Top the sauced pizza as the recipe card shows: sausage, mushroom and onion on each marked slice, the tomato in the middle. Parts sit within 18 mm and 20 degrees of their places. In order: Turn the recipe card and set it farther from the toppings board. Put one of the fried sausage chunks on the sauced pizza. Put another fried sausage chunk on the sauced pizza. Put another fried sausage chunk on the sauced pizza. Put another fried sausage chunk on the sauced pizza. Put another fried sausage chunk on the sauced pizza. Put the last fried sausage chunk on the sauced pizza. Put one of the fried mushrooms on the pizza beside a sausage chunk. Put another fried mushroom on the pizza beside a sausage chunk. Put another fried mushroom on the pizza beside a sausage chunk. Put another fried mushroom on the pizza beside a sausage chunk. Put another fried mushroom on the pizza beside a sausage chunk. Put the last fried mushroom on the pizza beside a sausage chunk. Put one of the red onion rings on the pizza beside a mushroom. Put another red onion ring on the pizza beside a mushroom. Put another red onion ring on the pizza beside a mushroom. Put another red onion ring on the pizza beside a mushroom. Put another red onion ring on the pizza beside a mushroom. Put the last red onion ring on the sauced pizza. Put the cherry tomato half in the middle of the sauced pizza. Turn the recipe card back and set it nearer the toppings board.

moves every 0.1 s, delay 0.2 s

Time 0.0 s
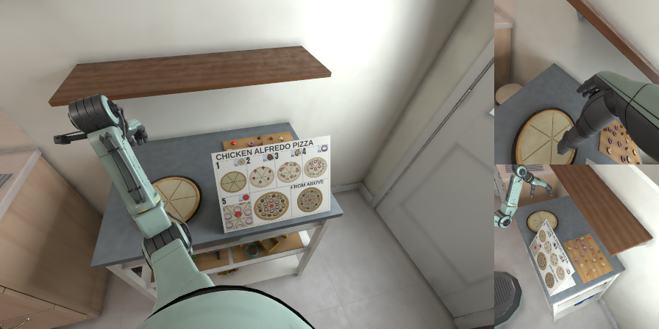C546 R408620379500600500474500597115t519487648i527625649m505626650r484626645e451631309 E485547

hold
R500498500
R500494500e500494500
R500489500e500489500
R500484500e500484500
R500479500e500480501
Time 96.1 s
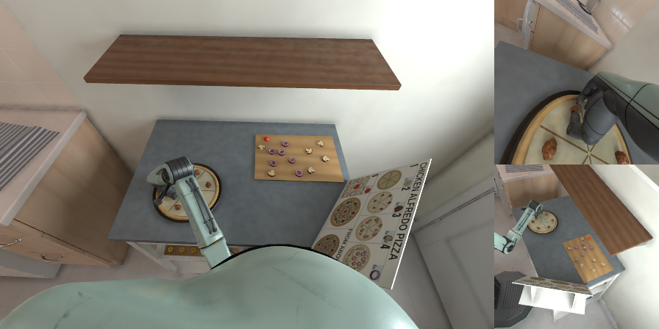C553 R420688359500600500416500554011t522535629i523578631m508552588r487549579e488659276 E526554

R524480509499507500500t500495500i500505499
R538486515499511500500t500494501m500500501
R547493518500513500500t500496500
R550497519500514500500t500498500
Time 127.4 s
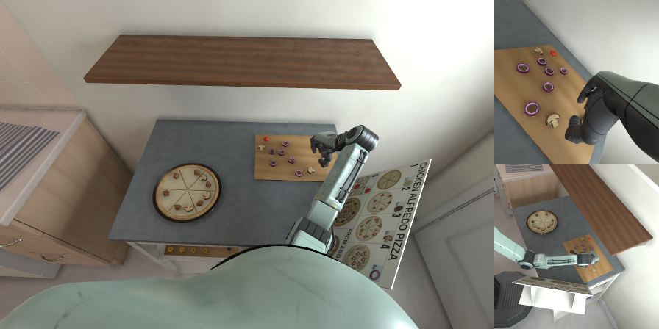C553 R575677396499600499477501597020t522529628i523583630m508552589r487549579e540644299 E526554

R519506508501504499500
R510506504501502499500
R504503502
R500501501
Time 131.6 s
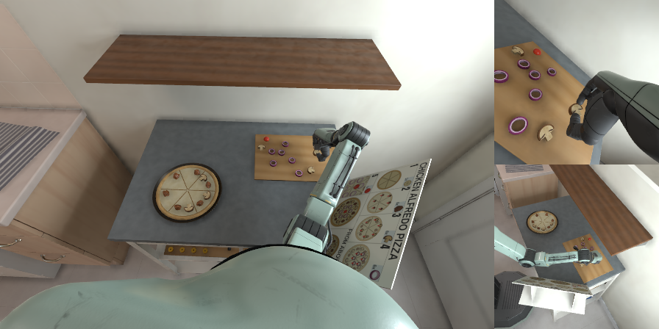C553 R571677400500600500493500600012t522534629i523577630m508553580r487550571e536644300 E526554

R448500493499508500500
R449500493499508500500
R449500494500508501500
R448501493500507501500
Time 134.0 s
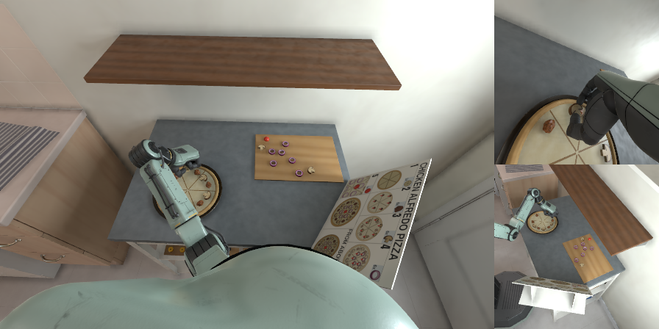C553 R439681382500600500561500579012t522534629i523576630m508553580r487550571e473650290 E526554

R500510500i500498500
R500506500t500501500i500499500
R500503500t500499500i500501500
hold
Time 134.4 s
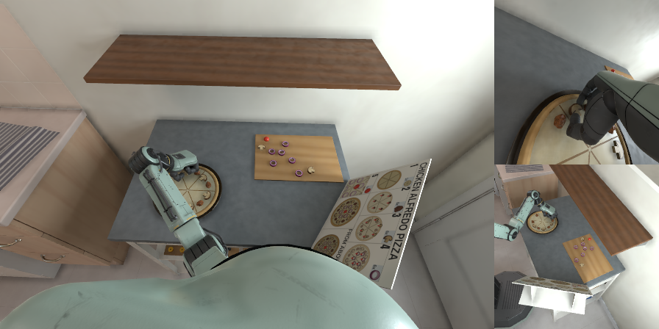C553 R437688382500600500561500579012t522534629i523577630m508553580r487550571e473650289 E526554

Rt500498500
Ri500501500
Rt500497500i500502499
Ri500502500
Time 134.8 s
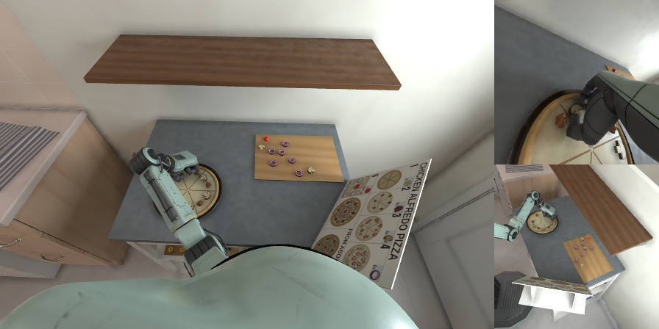C553 R437688382500600500561500579013t522533629i523578630m508553580r487550571e473650289 E526554

Rt500499500i499503500m500500504r500499504
Rt500501500m500500506r500499506
R500496500m500500507r500499506
R501490500r500500504
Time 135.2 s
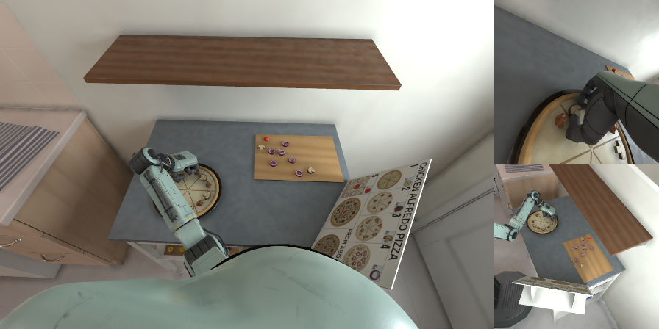C553 R437688382500600500561500579017t522530629i523580630m508552581r487550572e473650289 E526554

R502482501m500500503
R506477503500501500500t501498500i500502500
R519479509500503500500r500500501
R533485515500505500500t500498500
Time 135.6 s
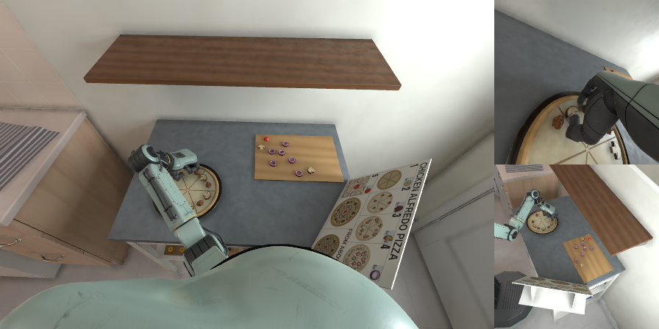C553 R437684382500600500561500579017t522531629i523582630m508552588r487549579e473650289 E526554

R542491519500505500500
R546496521499506500500
R547498521500506499500
R547499521500506499500
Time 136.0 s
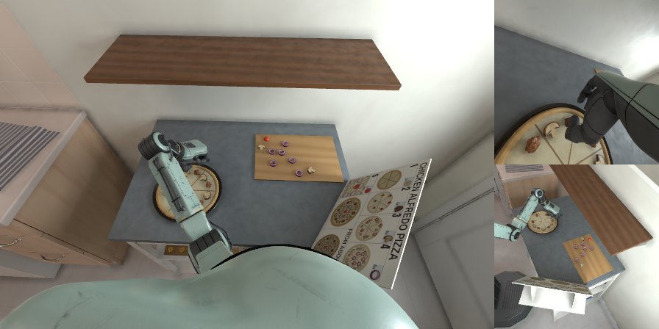C553 R450677388499600500566500575020t522529629i523583630m508552589r487549580e476649293 E526554

R547500521500506499500
R548500522501506500500
R548500521501506500500
R547500521500506499500
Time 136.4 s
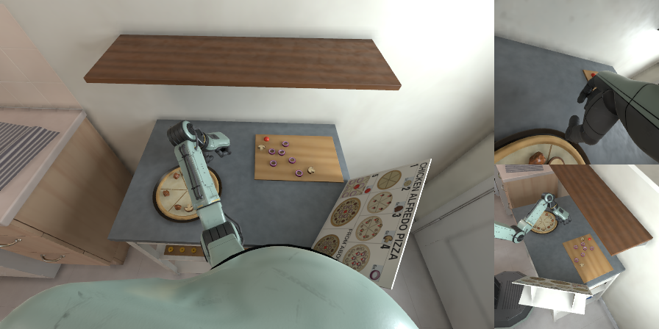C553 R471677397500600499573501569020t522529629i523583630m508552589r487549580e483648299 E526554

R546500521500506499500
R546500521501506500500
R545501520501506500500
R541502518501505499500
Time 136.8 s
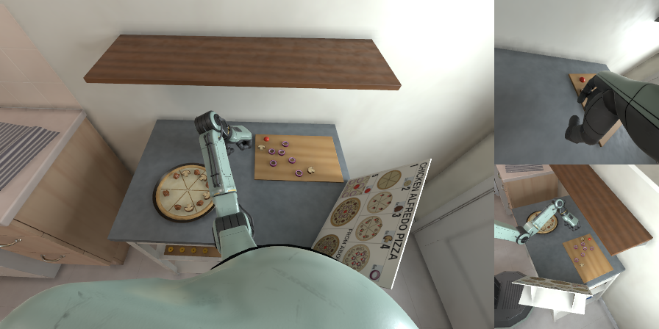C553 R492677407500600499579501562020t522529629i523583630m508552589r487549580e491645306 E526554

R534502515501504499500
R526504512501503500500
R516505508501502500500
R508505503
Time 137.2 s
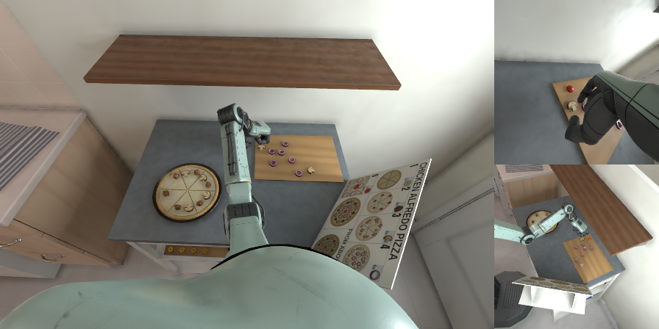C553 R510678415500600499583501555020t522529629i523583630m508552589r487549580e497641312 E526554

R503503501500501499500
R501501500
hold
hold
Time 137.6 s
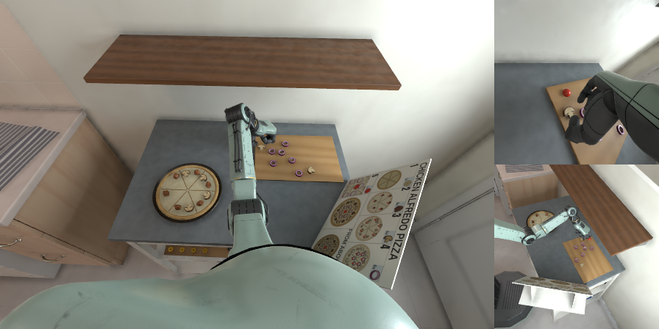C553 R515680417500600499584501554020t522529629i523583630m508552589r487549580e499640313 E526554

R503509502501500498500
R506518503502500497500
R505521502
R502519501501500499500
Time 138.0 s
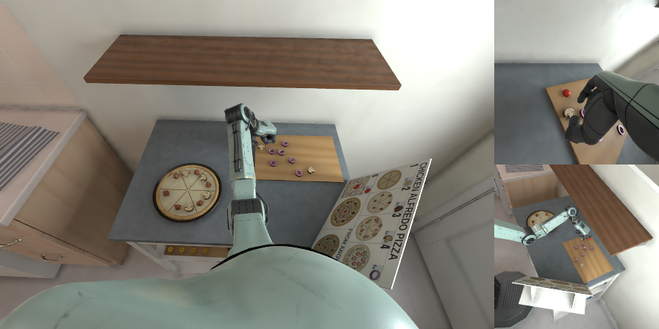C553 R516681418501600500585499553020t522529629i523583630m508552589r487549580e499640313 E526554

R500514500
R500508500
R500503500
hold
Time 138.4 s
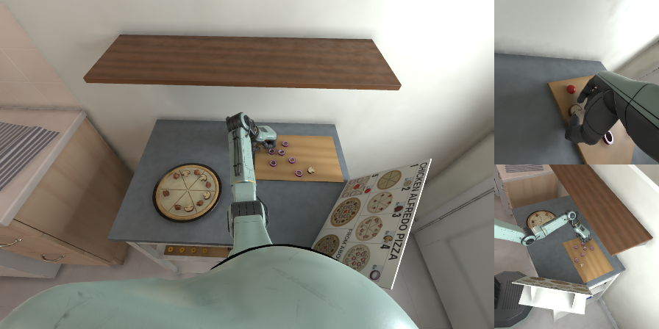C553 R517689418503600501584497553020t522529629i523583630m508552589r487549580e499641312 E526554

Rt500502500i500499500
Rt500505500i500495500
hold
Ri500495500
Rt500502500i500495500
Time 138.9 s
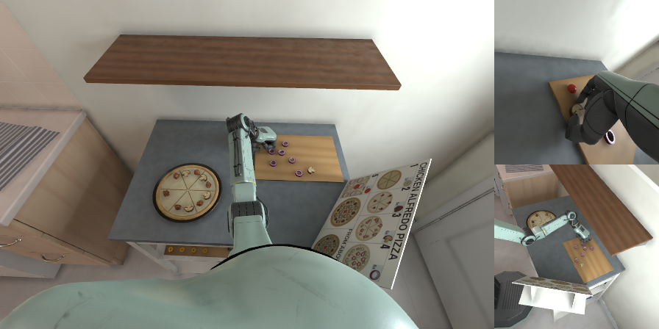C553 R517690418503600502584497553018t522531629i523582630m508552589r487549580e499641312 E526554

Rt500497500i500500501
Rt500499499i500499499m500500499r500500499
Rt500500499i500499499m500500496r500500496
Rt501503500i501497499
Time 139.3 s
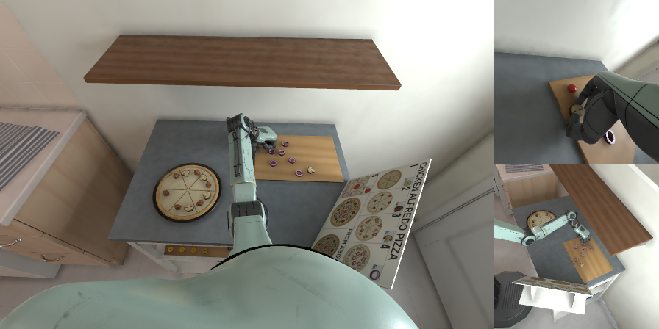C553 R517690418503600502584497553013t522533629i523577631m508552589r487549580e499641312 E526554

R500497500m500500496r500500496
R500493500m500500496r500500497
R500488500t500503499i500497499m500500496r500500497
R500483500i500498500r500501498
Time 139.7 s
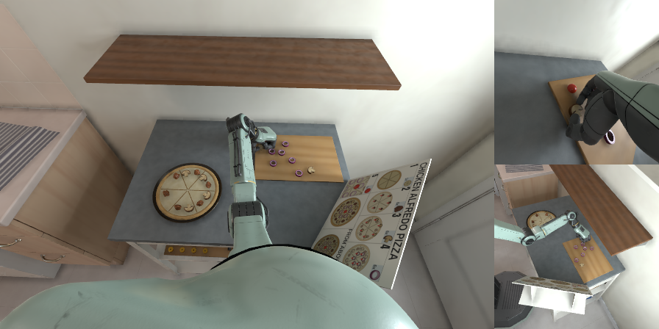C553 R517690418503600501584497553013t523533629i524576630m508552585r487549575e499641312 E526554

R500482500
R500484500t499501499
R500491500i500497499m500500501
hold
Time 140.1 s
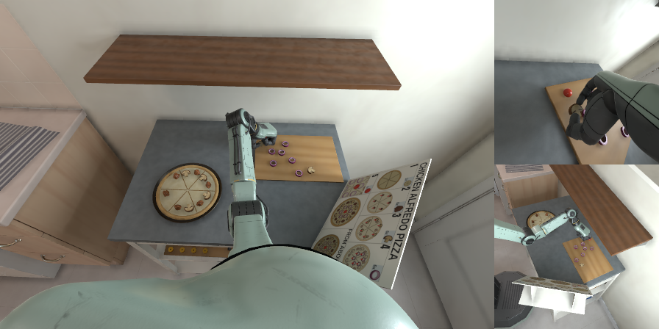C553 R517683418503600502584496553012t523534629i524577631m508552581r487550572e499641313 E526554

hold
R498496499499499502500
R495492497498497503500
R488491493499494502500
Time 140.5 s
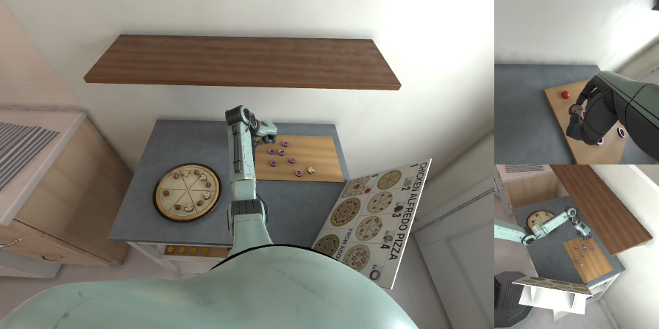C553 R517681418503600502584496553012t522534629i523576631m508552582r487550572e499641313 E526554

R479493489499491501500
R471495484499487500500
R464496482500485500500
R461499480500483500500
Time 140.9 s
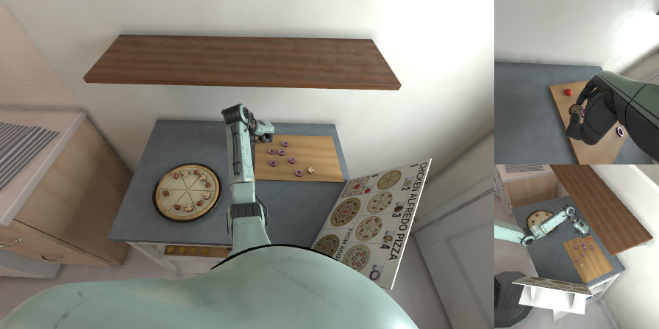C553 R511678415500600500579500561012t522534629i523576631m508552582r487550572e498642311 E526554

R459500479500482501500
R459500478500482501500
R459500479499482500500
R458501479499482500500t500502499
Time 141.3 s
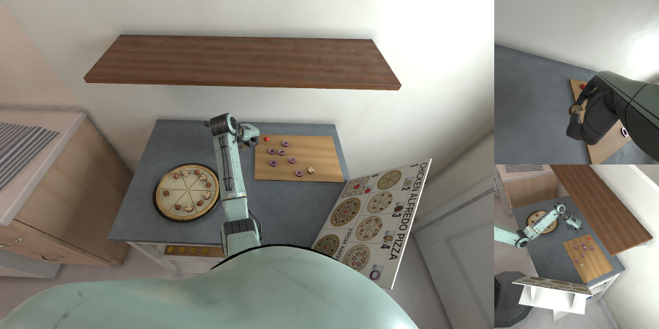C553 R494676407500600500561500579012t522534629i523576631m508552582r487550572e495649300 E526554

R458501479500482501500i501497499m500500499
R459500478500482501500r500500499
R459500478499481501500m500501498
R459500479499481501500
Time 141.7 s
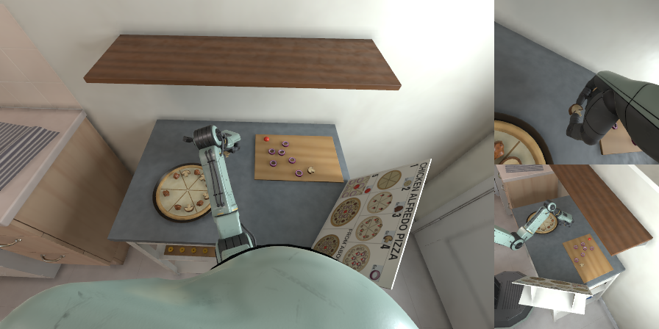C553 R476677397501600500537499593012t522534629i523576631m508552582r487550572e492654291 E526554

R459501479499482501500
R458500479500482501500
R458500479500482501500
R458500478499482501500
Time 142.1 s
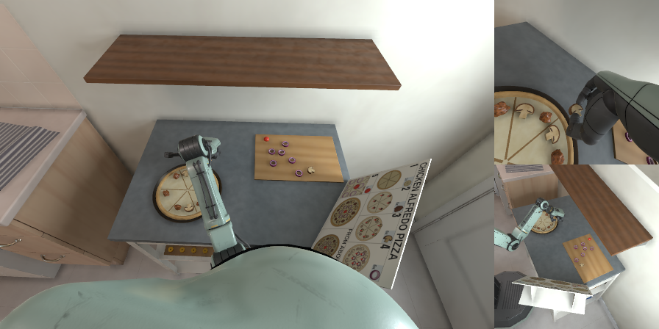C553 R457677387501600500510500600012t522534629i524576631m508553580r487550571e489656285 E526554

R459501479499482501500
R460502480500482500500
R462505480500483500500
R466509482499485501500i500497499
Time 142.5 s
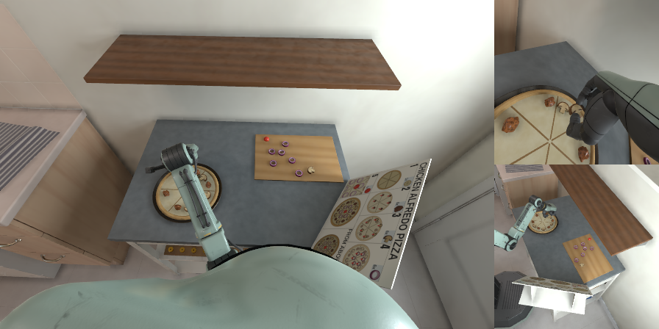C553 R439677378500600500482500598012t522534629i524576631m508553580r487550571e486657281 E526554

R473514486499488501500
R484518492500493501500
R494520497
R499516499
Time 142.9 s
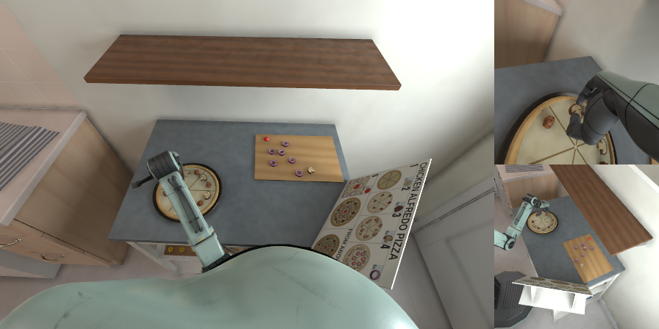C553 R424680370501600500460500592012t522534629i524576631m508553580r487550571e484657279 E526554

R501510500500500501500
R501506500t500501500i500499500
R500503500t500499500i500501500
R500501500
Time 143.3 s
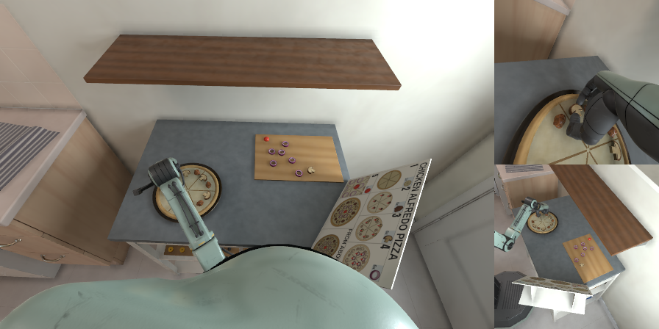C553 R422687369500600500458500591012t522534629i524576631m508553580r487550571e485658277 E526554

Rt500499500i500501500
Rt500498500i500501500
Rt500496501i500503500
Rt500497500
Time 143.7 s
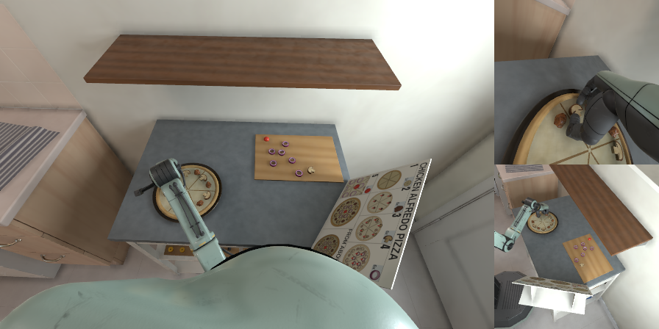C553 R422688369500600500458500591014t522533629i523578631m508553580r487550571e485658276 E526554

R500499500t500500499m500499504r500499504
R500495500m500499506r500499506
R501490500m500500507r500499506
R503482500m500500505r500500504
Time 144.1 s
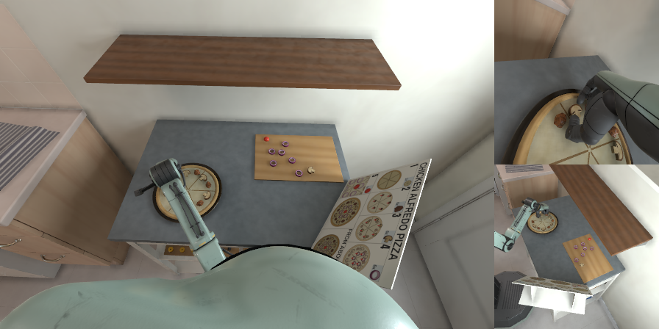C553 R422688369500600500458500591018t522530629i523581631m508553581r487549572e485658276 E526554

R508477501t500499500i499502499
R522479503t500498500i499503499m500500502
R538485505499501500500i499503500r500500501
R548492506499502500500
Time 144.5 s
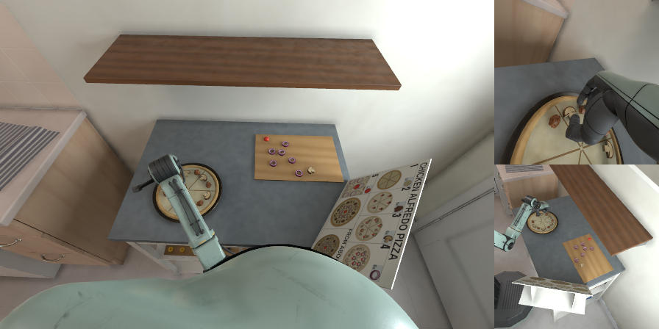C553 R424681369500600500458500591017t522531628i523581631m508552588r487549579e485658278 E526554

R552496506500502500500
R552499505500502499500
R552500505500502499500
R552501506499502499500
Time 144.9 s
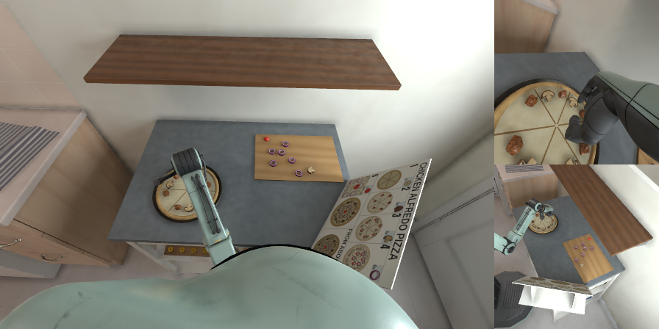C553 R443676372499600500460500592020t522529628i522584631m508553589r487549580e492659276 E526554

R553500507499502499500
R552500506500502500500
R552500506500502500500
R552500506500502499500
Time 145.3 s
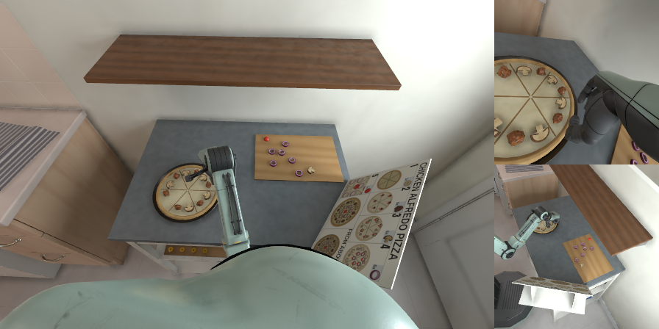C553 R467676374500600500462500593020t522529628i522584631m508553589r487549580e499661275 E526554

R552500506500502499500
R552500506500502499500
R552500506500502499500
R553500506500503499500
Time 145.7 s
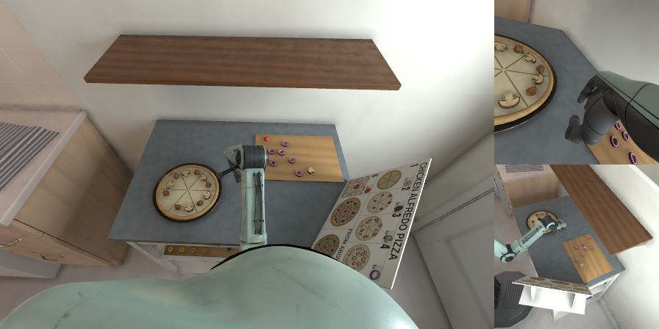C553 R490677377499600500465500594020t522529628i522584631m508553589r487549580e505661275 E526554

R552500506
R552500506500502500500
R552500506500502500500
R553500506500502499500
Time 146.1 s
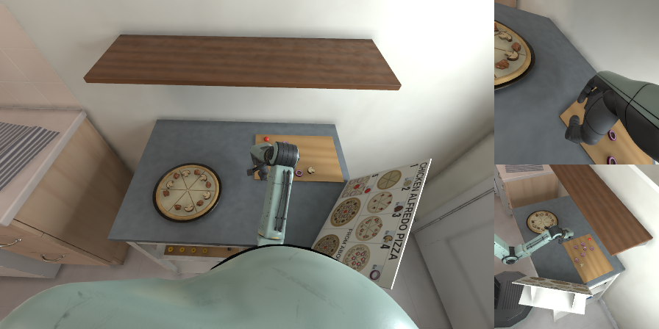C553 R513676379500600500468500595020t522529628i522584631m508553589r487549580e512660278 E526554

R552500506500502499500
R552500506500502499500
R551500505500502499500
R550501505500502499500
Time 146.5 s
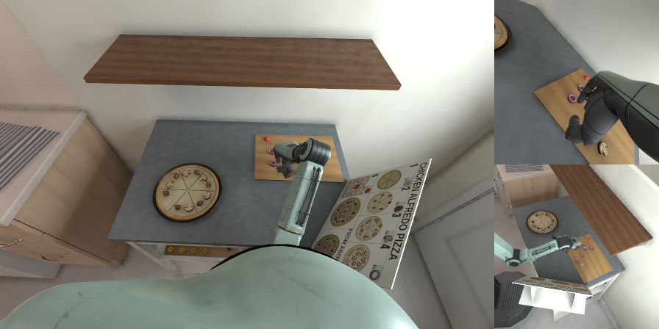C553 R537677382499600500470500596020t522529628i522584631m508553589r487549580e520657284 E526554

R546501505500502499500
R539502505500502499500
R530504504500502500500
R519506502
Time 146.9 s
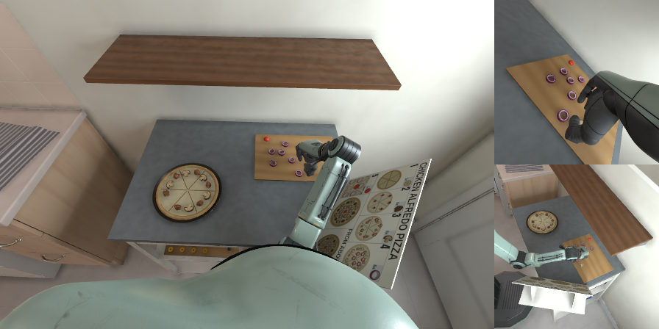C553 R559677384500600500473500596020t522529628i522584631m508553589r487549580e530652289 E526554

R510506501
R504503500
hold
hold
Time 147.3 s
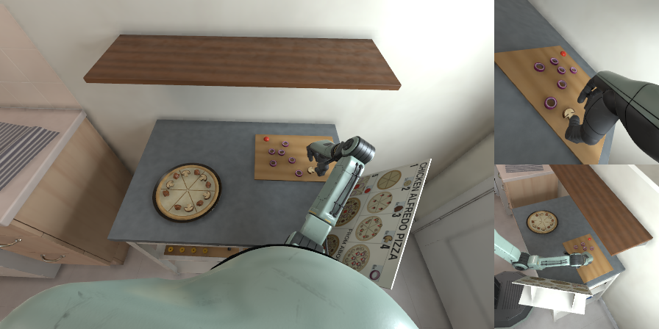C553 R568679386499600499474500597020t522529628i522584631m508553589r487549580e535650291 E526554

R500500500
R500502500
R499510503502501500500
R498518505504501500500
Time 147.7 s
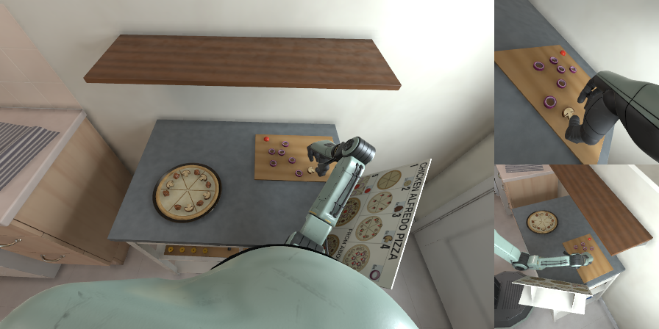C553 R569680386500600500475500597020t522529628i522584631m508553589r487549580e535650291 E526554

R499521503
R500519501
R500513501
R500508500
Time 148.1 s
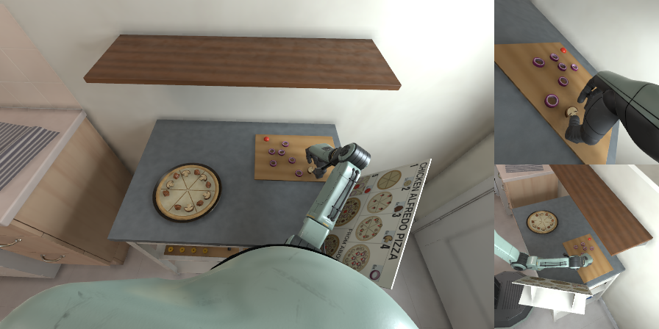C553 R568686387499600503475497597020t522529628i522584631m508553589r487549580e534651289 E526554

hold
hold
R500501500t500501500i500498500
Rt500505500i500495500
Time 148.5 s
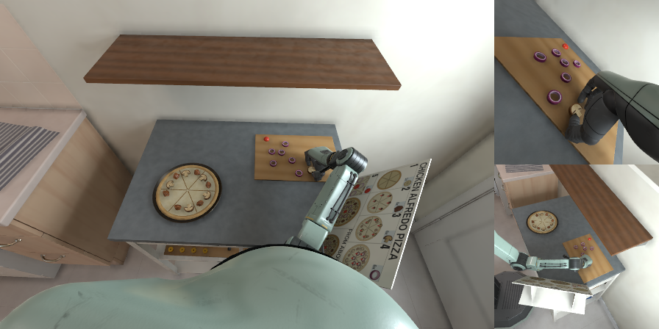C553 R568690387499600503475497597020t522529628i522584630m508553589r487549580e533652288 E526554

hold
Ri500495500
Ri500495500
Rt500498500i500498500
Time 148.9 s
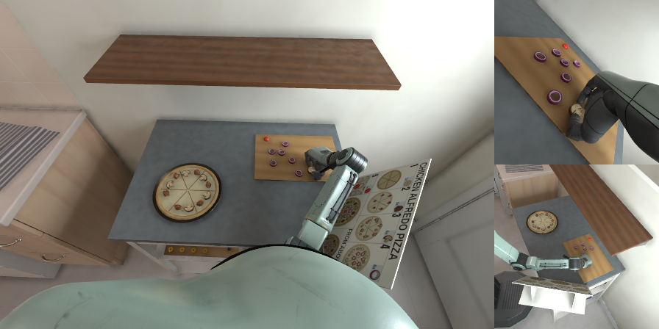C553 R568690387500600503475497597014t522533628i523580630m508553589r487549580e533652288 E526554

Ri500499499m500500499r500500499
Rt500500499i500499499m500500496r500500496
Rt500503499i500498499
R500497500m500500496r500500496
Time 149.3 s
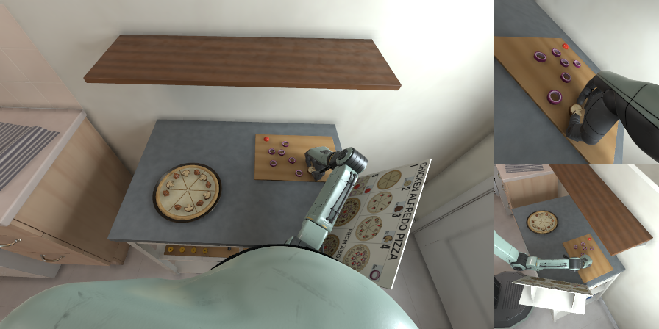C553 R568690387500600503475497597014t522532628i523578630m508553589r487549579e533652288 E526554

R500493500m500500496r500500497
R500487500i500497500m500500496r500500497
R500484500m500500496r500501497
R500482500t501501500
